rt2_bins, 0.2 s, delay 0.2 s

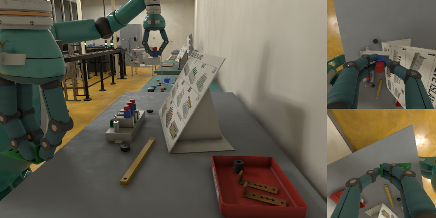R 230 -522 185, -4 5 -100, -78 62 6, 1, tips 0 -10 146, 12 8 147, -12 8 147. L 522 200 264, 2 -1 -100, 95 -30 2, 13, tips 0 16 145, 12 -14 147, -12 -15 146. Base. Camera 322 -855 317, 21 94 -27, 98 -22 -2

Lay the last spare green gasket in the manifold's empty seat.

0 128 128 128 128 128 128 254 128 128 128 128 128 128 128 128 128 128 128 128 129 128 128 255 128 128 128 128 128 128 128 128 128 128 128 128
